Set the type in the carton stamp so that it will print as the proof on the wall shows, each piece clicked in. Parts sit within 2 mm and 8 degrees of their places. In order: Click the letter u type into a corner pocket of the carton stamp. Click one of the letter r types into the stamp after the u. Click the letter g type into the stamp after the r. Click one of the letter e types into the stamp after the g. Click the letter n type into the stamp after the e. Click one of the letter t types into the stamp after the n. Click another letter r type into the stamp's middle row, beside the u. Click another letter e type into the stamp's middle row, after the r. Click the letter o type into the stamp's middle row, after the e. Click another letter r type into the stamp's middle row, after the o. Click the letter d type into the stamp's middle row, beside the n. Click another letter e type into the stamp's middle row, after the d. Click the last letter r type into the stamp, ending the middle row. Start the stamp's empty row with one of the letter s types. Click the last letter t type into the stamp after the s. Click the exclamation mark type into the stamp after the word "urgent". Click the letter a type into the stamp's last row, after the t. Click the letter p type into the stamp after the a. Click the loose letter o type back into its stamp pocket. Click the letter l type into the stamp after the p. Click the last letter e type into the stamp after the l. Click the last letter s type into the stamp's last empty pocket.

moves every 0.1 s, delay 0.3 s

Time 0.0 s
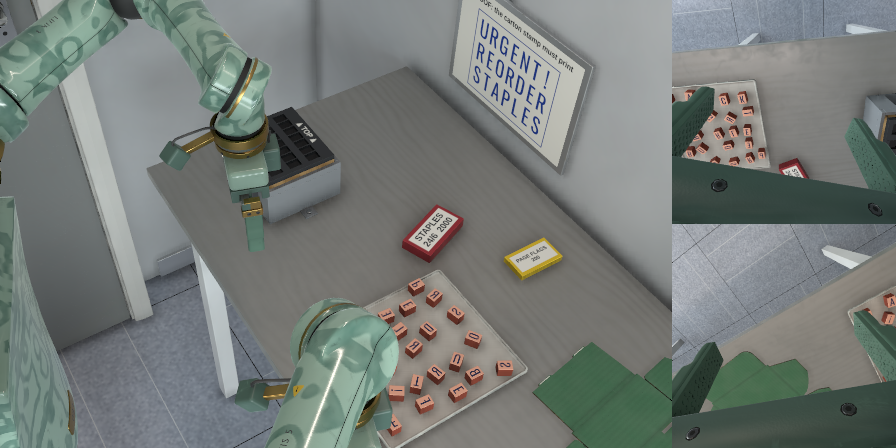C548 R504704344500600500477500597110e474653279 L474704434500600500477500597110e433654493

hold
B501499499
B504496496
R500500500 B507492491
L501500499 B511488487
B515484484
B518481480
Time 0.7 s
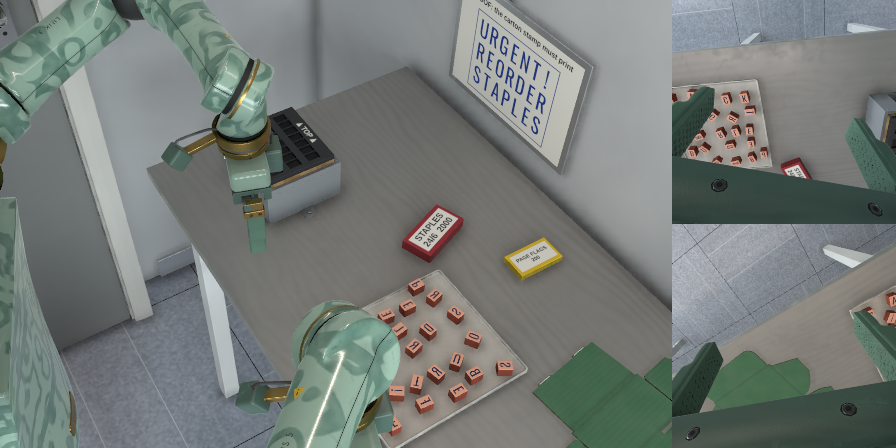C548 R505704342500600500478500598110e474653278 L475704433500600500478500597110e434654492

B520478477
B521476475
B523475474
B524474473
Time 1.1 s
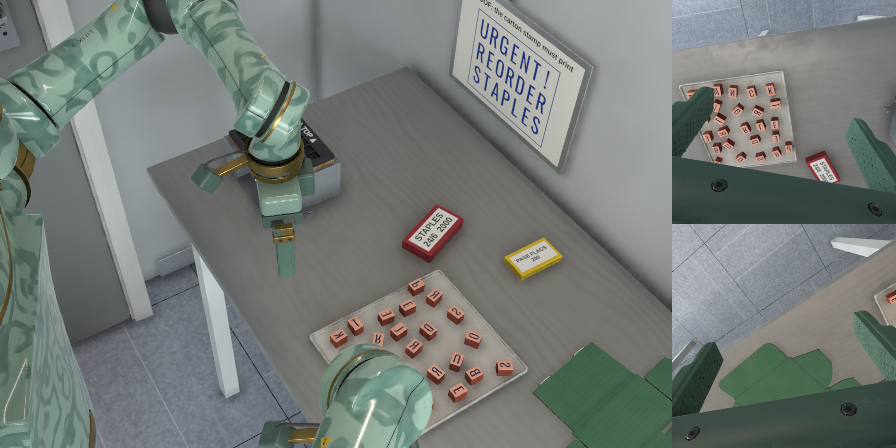C548 R512704328500600500484500599110e478653265 L488704420500600500484500599110e452654482

B524473472
B523474473
R499499499 B522476475
B520478477
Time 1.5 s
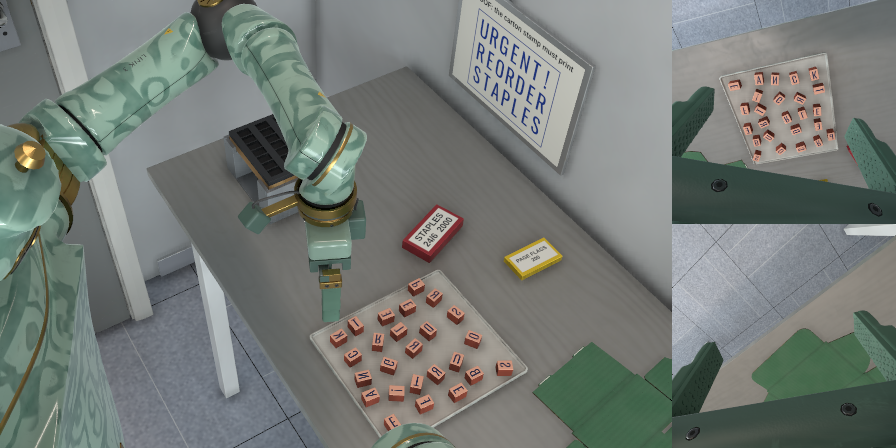C548 R520704311500600500491500600110e480653253 L502704405500600500491500600110e467654471

B518480479
B515483482
B512487486
B509491490
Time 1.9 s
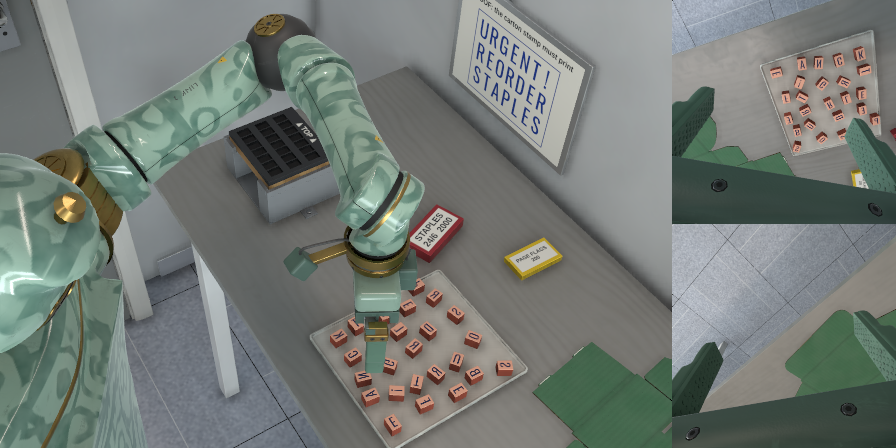C548 R526704293500600500498500600110e482653238 L515704388500600501498499600110e485654456

B505495495
hold
hold
hold
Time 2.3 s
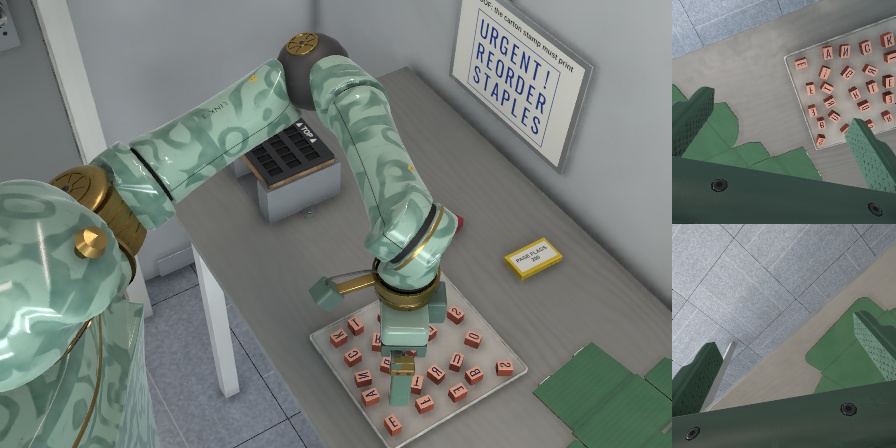C548 R528704283500600500502500600110e483653229 L521704378500600501502499600110e495654446

hold
hold
L504502506500512500460
L508505512500525500460
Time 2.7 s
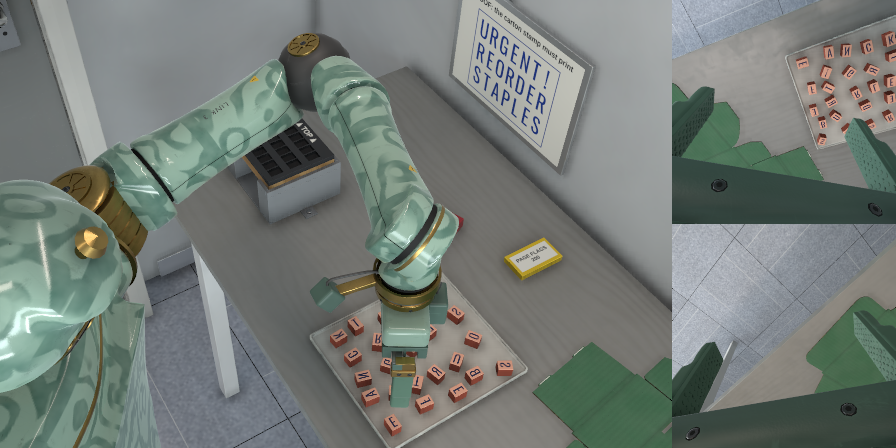C548 R528704283500600500502500600110e483653228 L521704378500600500502500600110e496654446

L513511518499538500460
L516516522499547499460
L516521523500552499468
L515523522501553499500e496537510
